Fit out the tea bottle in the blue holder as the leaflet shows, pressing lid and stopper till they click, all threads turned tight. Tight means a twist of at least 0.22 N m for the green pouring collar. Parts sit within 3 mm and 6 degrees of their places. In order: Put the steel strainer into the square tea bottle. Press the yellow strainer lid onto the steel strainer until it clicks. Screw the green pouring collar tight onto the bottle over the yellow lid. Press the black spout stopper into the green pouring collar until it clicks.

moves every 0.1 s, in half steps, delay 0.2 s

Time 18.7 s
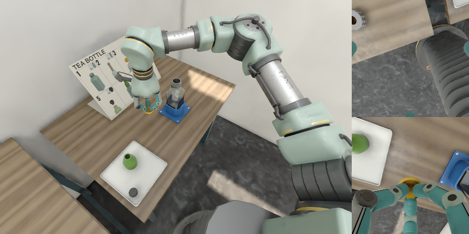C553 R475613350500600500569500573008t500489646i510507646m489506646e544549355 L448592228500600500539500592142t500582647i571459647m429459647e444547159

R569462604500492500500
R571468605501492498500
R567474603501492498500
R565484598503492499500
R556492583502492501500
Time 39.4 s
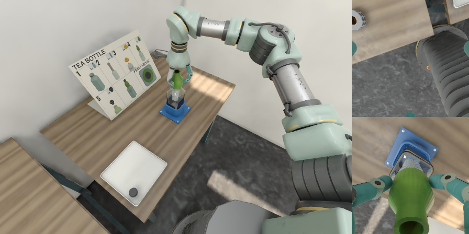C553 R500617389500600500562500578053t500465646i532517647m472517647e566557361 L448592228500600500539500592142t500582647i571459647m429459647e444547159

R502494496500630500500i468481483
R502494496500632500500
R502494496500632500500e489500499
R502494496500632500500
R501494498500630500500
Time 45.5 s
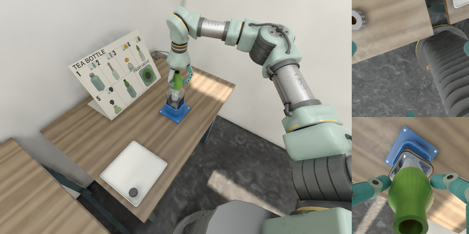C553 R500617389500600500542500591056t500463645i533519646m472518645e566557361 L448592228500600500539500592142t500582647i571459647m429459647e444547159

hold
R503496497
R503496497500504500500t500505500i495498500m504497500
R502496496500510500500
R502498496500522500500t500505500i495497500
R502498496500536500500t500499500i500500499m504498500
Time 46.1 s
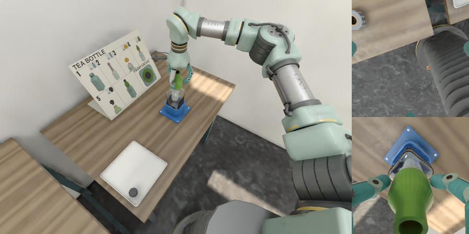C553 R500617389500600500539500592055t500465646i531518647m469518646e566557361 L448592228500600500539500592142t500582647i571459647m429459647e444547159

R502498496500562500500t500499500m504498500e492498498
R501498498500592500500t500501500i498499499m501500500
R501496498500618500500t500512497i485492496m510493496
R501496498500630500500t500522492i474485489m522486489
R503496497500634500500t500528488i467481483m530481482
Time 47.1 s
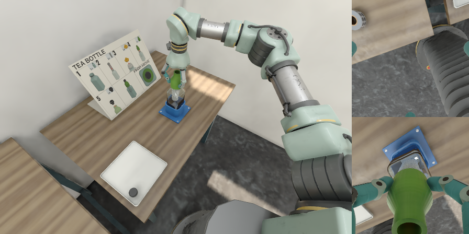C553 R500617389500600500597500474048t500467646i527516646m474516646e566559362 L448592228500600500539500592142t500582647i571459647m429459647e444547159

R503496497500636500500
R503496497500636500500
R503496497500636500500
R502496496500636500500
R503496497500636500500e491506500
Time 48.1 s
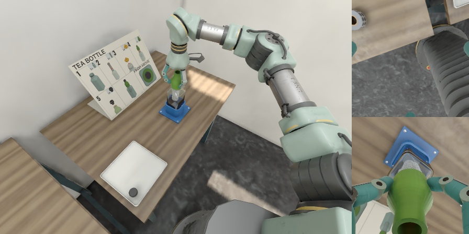C553 R500617389500600500444500417048t500467646i528516646m474517646e566563362 L448592228500600500539500592142t500582647i571459647m429459647e444547159

R504496495500586500500
R504496495498586499500i468484483m526476483
R502496496500480500500i464488483m523474484
Ri462491483m521471484
hold
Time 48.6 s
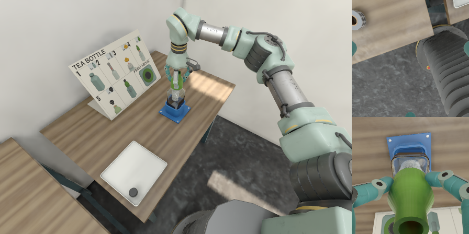C553 R500617390500600500404500473048t500468646i533509646m479521645e566565363 L448592229500600500539500592142t500582647i571459647m429459647e444547159

R502496496i467488484m526473482
Ri471486485m529475482
R503496499500504500500
R503496499500510500500
R503496499500512500500
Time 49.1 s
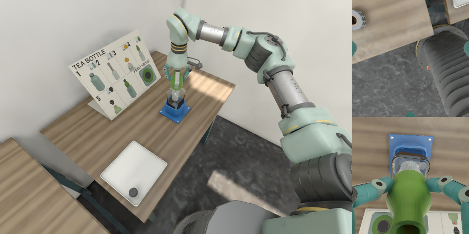C553 R500617389500600500413500450048t500468646i526516646m471516646e566565363 L448592228500600500539500592142t500582647i571459647m429459647e444547159

hold
Rm530475481
hold
hold
R501494498501504498500t500516495i481492493m520485491
R501492498t500503499i496498499m504497499
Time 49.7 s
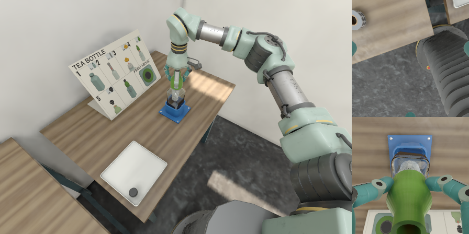C553 R500617389499600500411499454048t500468646i527515646m472516646e566565363 L448592228500600500539500592142t500582647i571459647m429459647e444547159

R501490498t500499500i501500500m499500500
R503486499t500498500i501501500m497500500
R503466497500496500500t500497500i502502500m497500500
R501442494500490500500t500495500i504503500m496501500
R496414480500480500500t500496500i505503499
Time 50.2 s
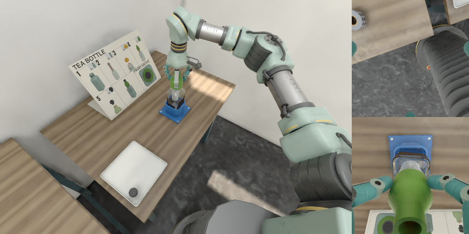C553 R500616390500600500411500455054t500465646i530516647m469518647e565564362 L448592229500600500539500592142t500582647i571459647m429459647e444547160

R489400462500474500500i503503500
R478420428500470500500m499501500
R468454397500470500500i500501500
R461496379500470500500
R460524372500470500500
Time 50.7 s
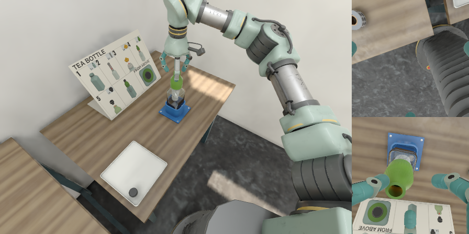C553 R496600380500600500420500439062t500461646i534520647m466519647e563556361 L448592228500600500539500592142t500582647i571459647m429459647e444547159

R459542373500470500500
R459550373500470500500
R460554376500470500500
R462556377498470499500
R461558379498470499500e435524488
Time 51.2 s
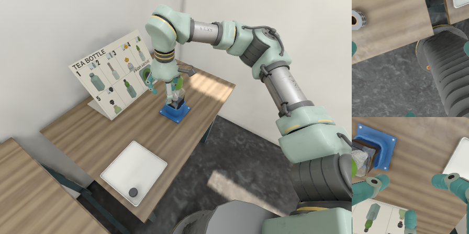C553 R487608353500600501436501423062t500461646i534520646m466520647e556560361 L448592228500600500539500592142t500582647i571459647m429459647e444547160

R460560380498470499500
R460560380500470500500
R462562381499470502500
R462562381499468502500
R464564382499468502500
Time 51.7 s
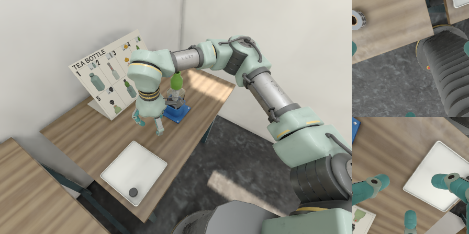C553 R478622327500600501455501411062t500461646i534520646m466520647e541566357 L448592228500600500539500592142t500582647i571459647m429459647e444547160

R464564382500470500500
R463566384500470500500
R462568386500470500500
R464570387497470501500
R465572394497470501500
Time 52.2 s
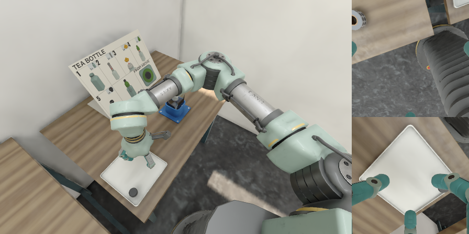C553 R470637302500600501477501403062t500461646i534520646m466520647e522574348 L448592228500600500539500592142t500582647i571459647m429459647e444547160

R469570404499470502500
R480562429500474500500
R488550455500480500500
R497530479
R499514493
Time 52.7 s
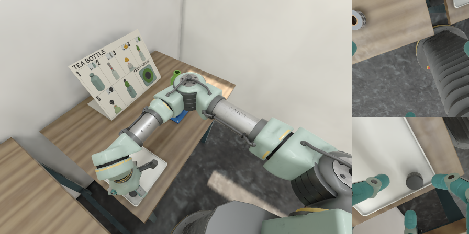C553 R463651284501600501497501400062t500461646i534520646m466520647e509584336 L448592228500600500539500592142t500582647i571459647m429459647e444547160

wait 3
R503496499
hold
R503502499t500504500i496497500m504497500
R502512501
R502524501t500504500m504497500
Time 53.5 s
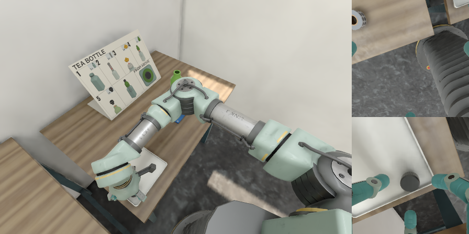C553 R463653283500600500499500400061t500462646i533520646m467519647e508585335 L448592228500600500539500592142t500582647i571459647m429459647e444547159

R502532501t500504500i496498500m505498500
R501532498t500504500i496498500m505498500
R503530499t500504500i496498500m505498500
R503522499t500504500i496498500m504497500
R502514501t500504500i496498500m504497500
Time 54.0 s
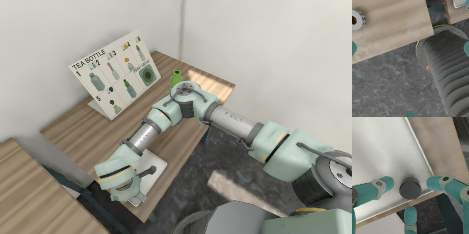C553 R463660283500600500499500400046t500469646i527516646m474515647e509590335 L448592228500600500539500592142t500582647i571459647m429459647e444547159

Rt500504500i496498500m504497500
R503502499t500504500i496498500m504498500
Rt500504500i496498500m505498500
R503498499t500504500i496498500m505498500
Rt500504500i496498500m504497500
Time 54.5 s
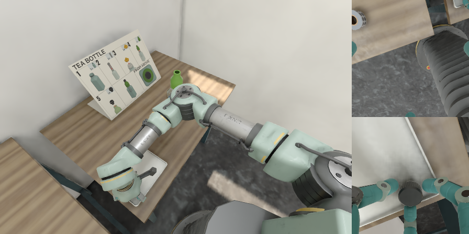C553 R463662283500600500499500400033t500475646i521513646m480512647e509591335 L448592228500600500539500592142t500582647i571459647m429459647e444547160

Rt500504500i496497500m502499500
Rt500510496i486492493m515491492
Rt500522489i473484482m529484480
Rt500530481i464479470m537479468
Rm536479470
R502498501
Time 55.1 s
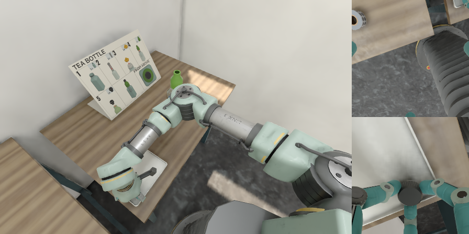C553 R463662283500600500499500400026t500478646i518511646m484510646e509591335 L448592228500600500539500592142t500582647i571459647m429459647e444547160

R503500503t500528483m535479471
hold
hold
hold
R503476499
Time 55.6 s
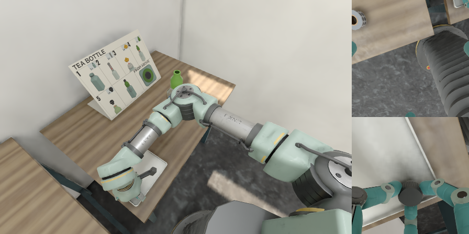C553 R463662283500600500499500400024t500479645i518511646m484510646e509591335 L448592228500600500539500592142t500582647i571459647m429459647e444547160

R503450503
R511422525
R519410550
R528406577
R534410593
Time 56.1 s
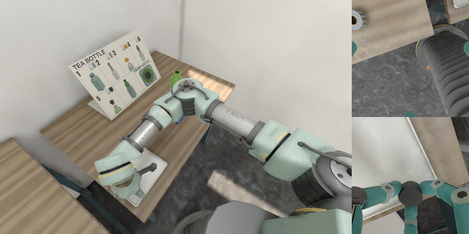C553 R464652287500600501499501400024t500479645i518511646m484510646e511584338 L448592228500600500539500592142t500582647i571459647m429459647e444547160

R537416601
R538420603
R538420603
R538422603
R538422603e578446536
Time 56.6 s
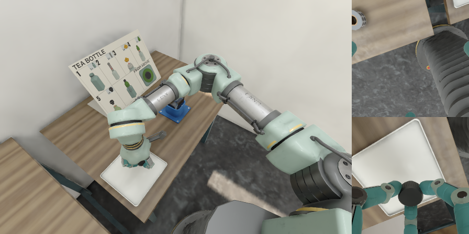C553 R471634308500600500499500400024t500479645i518511646m484510646e527572351 L448592228500600500539500592142t500582647i571459647m429459647e444547159

R540422604
R539422606
R539424606
R539426606
R539428606
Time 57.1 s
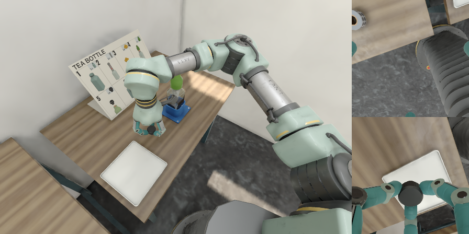C553 R480618332500600500499500400024t500479645i518511646m484510646e545561358 L448592228500600500539500592142t500582647i571459647m429459647e444547159

R538430608
R540432609
R541436611
R541440611
R542446614
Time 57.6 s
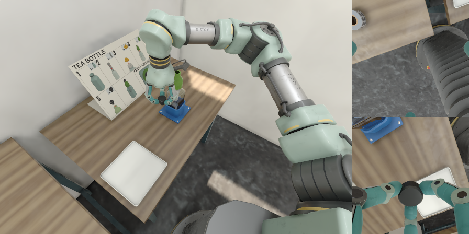C553 R488603356500600500499500400024t500479645i518511646m484510646e558554360 L448592228500600500539500592142t500582647i571459647m429459647e444547159

R543452617
R542466614
R539478606
R533490586
R524496564
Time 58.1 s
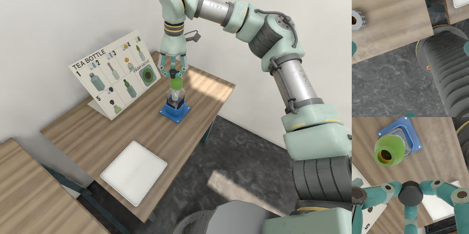C553 R497595381500600500499500400024t500479645i518511646m484510646e563550360 L448592228500600500539500592142t500582647i571459647m429459647e444547159

R513498534
hold
hold
R502496496
Ri465478471m535480472
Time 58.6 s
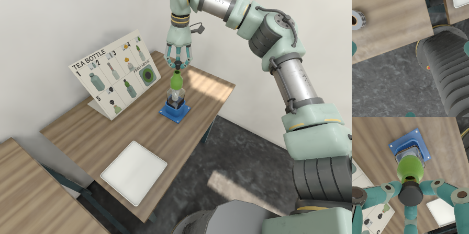C553 R500595390500600500499500400024t500479645i518511646m484510646e562550359 L448592228500600500539500592142t500582647i571459647m429459647e444547159

hold
hold
hold
R501494494
hold
hold
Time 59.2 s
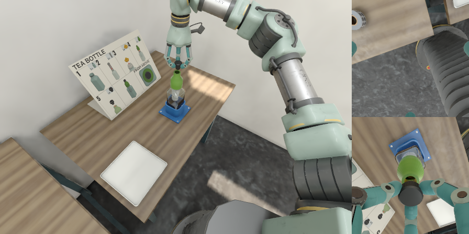C553 R500595390500600500499500400024t500479645i518511646m484510646e563550359 L448592228500600500539500592142t500582647i571459647m429459647e444547159

hold
hold
R499510497
R497524497
R499534497
R499532497
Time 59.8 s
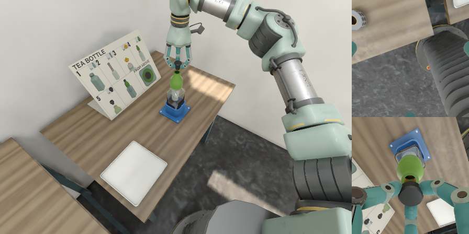C553 R499596389500600501499501400024t500479645i518511646m484510646e562550359 L448592228500600500539500592142t500582647i571459647m429459647e444547159

R502520496
hold
hold
hold
R502510496
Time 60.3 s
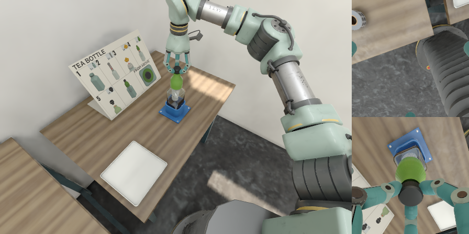C553 R499601389500600501499501400024t500479645i518511646m484510646e563553360 L448592228500600500539500592142t500582647i571459647m429459647e444547159

R502522496
R502528496
R501524498
R501524498500500500500
R503524499i465480472m535479471
hold
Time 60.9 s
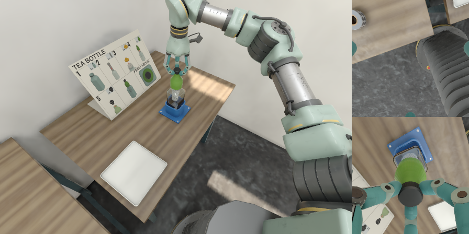C553 R499603389499600501499501400024t500479645i518510645m485510645e563555361 L448592228500600500539500592142t500582647i571459647m429459647e444547160

hold
hold
hold
R503508499t500515493i480489489m520489488
R503496499t500501500i499500500m501500500
R503494499t500499500i501501500m499501500
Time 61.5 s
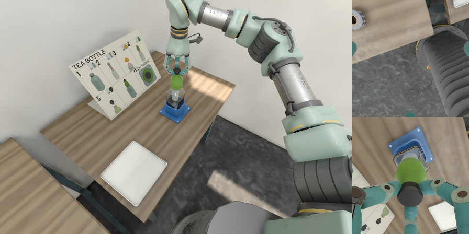C553 R499603389499600501499501400025t500478645i518510645m485509645e563555361 L448592228500600500539500592142t500582647i571459647m429459647e444547160

R503490499t500498500i501501500m498501500
R504474495t500497500i502501500m497501500
R510452492t500491500i506503500m490505500
R531432477t500483501i516509500m480511500
R557424462t500479501i519511501m478512501
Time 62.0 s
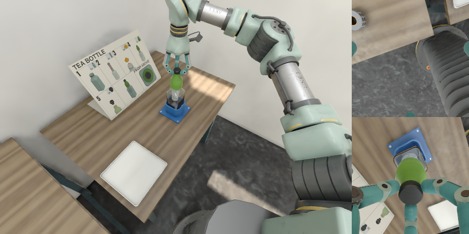C553 R499601389500600500499500400033t500475645i522512646m481512646e563554361 L448592229500600500539500592142t500582647i571459647m429459647e444547160

R582436450m485508501
R599454442
R601474439
R596486440
R575494451
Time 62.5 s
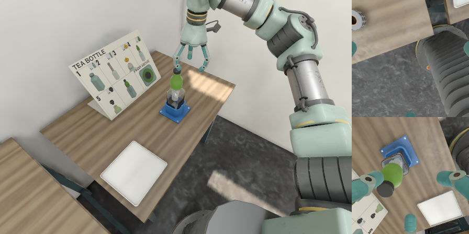C553 R516588380499600501499501400079t500452646i541523646m459524647e581551360 L448592228500600500539500592142t500582647i571459647m429459647e444547159

R556496464
R532496477
hold
hold
R502498496
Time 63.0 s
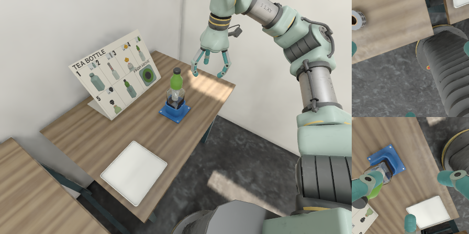C553 R527588373500600501499501400079t500452646i541524646m459524647e591556360 L448592228500600500539500592142t500582647i571459647m429459647e444547159

hold
hold
hold
hold
hold
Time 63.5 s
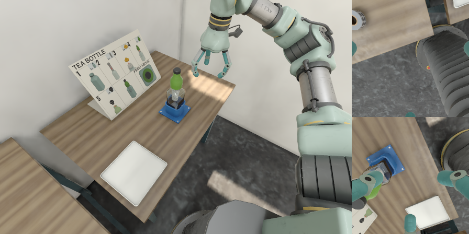C553 R527588373500600501499501400079t500452646i541524646m459524647e591556360 L448592228500600500539500592142t500582647i571459647m429459647e444547159

hold
hold
hold
hold
hold
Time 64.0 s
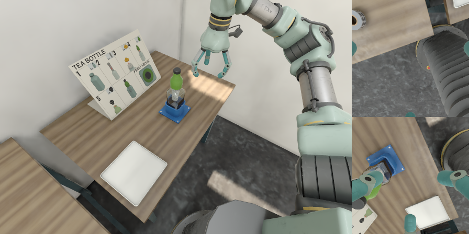C553 R527588373500600501499501400079t500452646i541524646m459524647e591556360 L448592228500600500539500592142t500582647i571459647m429459647e444547159

done
